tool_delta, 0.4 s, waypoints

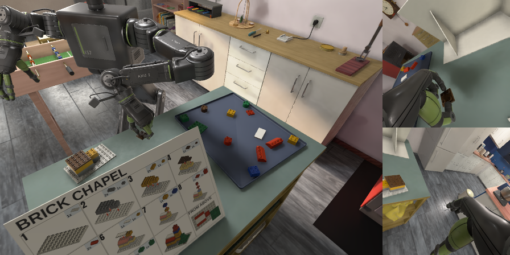R -594 400 627, 0 100 0, -22 0 -98, 96, tips 15 -12 123, 21 106 124, 4 106 125, -13 107 122, -28 104 102. L -177 542 530, -1 100 0, -84 0 54, 16, tips 17 -26 107, 18 -67 108, 6 -45 63, -10 -42 56, -22 -42 51. Base. Camera 626, 1 69 73, 100 -1 0

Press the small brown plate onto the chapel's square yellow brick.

R499500500500500500500 L607599500500501510485t500493497i501509496m500500500r499500501l500500500
